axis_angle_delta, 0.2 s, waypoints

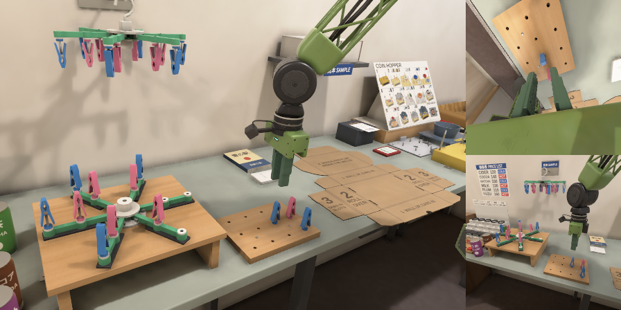R 698 -5 129, 1 0 -100, 50 -87 0, 25. Base. Camera 752 712 497, 8 -92 -40, -99 -11 7

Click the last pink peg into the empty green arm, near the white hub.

position: -3.3 -2.6 -2.3; rotation: -0.03 0.06 1.00 7.0
base: 0.0 0.0 0.0
